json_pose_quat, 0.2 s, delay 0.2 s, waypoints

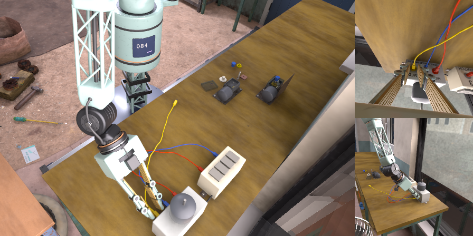R 943 -283 68, 62 25 -74, -38 93 0, 28. Base. Camera 1215 -423 885, -54 35 -77, 43 90 11
{"arm": {"position": [0.943, -0.283, 0.068], "rotation": [0.352, -0.181, 0.916, 0.069], "gripper": 0.028}, "base": [0.000, 0.000, 0.000]}

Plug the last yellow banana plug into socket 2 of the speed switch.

{"arm": {"position": [0.886, -0.261, 0.092], "rotation": [0.340, -0.268, 0.895, 0.101]}}
